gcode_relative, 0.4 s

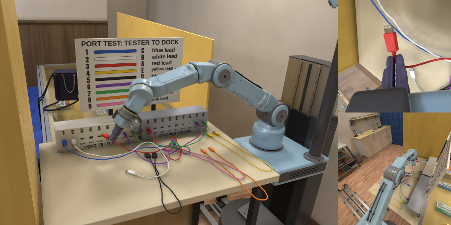R 835 31 107, 55 -1 -84, -74 -47 -48, 3. Base. Camera 1057 973 599, -39 -84 -38, -91 41 5

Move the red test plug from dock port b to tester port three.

G91 G1 X-39.3 Y24.9 Z-24.0 A-2.8 B8.4 C12.8 S0.0
